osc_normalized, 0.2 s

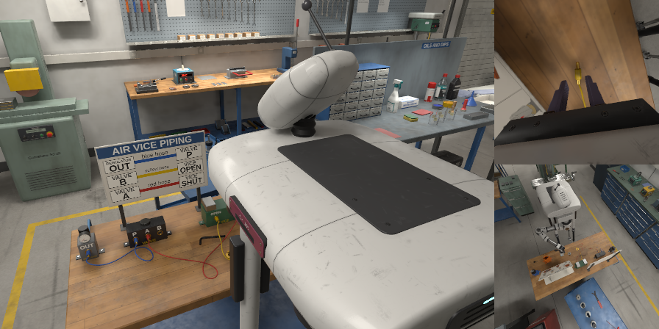R 505 -203 46, -3 -12 -99, -97 25 0, 32. Base. Camera -378 372 880, 82 -36 -46, -40 -92 0

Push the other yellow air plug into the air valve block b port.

[-0.001, -0.011, -0.027, 0.005, 0.002, -0.008, 0.41, 0.000, 0.000, 0.000]
